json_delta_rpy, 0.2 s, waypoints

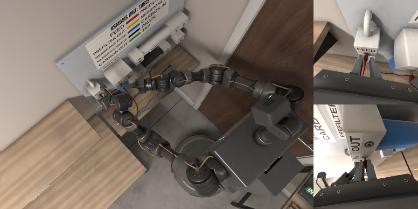R 656 232 1213, 62 75 -22, 4 -30 -95, 9. L 679 359 1221, 67 23 -71, 7 -97 -25, 22. Base. Camera 195 400 2321, 23 -20 -95, -64 -77 1

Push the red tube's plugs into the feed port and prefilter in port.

{"right": {"position": {"x": 5.8, "y": 0.0, "z": -1.3}, "rotation": {"roll": 0.0, "pitch": 0.3, "yaw": -0.7}, "grip": 0.00}, "left": {"position": {"x": 2.6, "y": 0.5, "z": -1.8}, "rotation": {"roll": -0.1, "pitch": 0.1, "yaw": 0.0}}, "base": {"forward": 0.2, "left": 0.0, "turn_left": 0.0}}
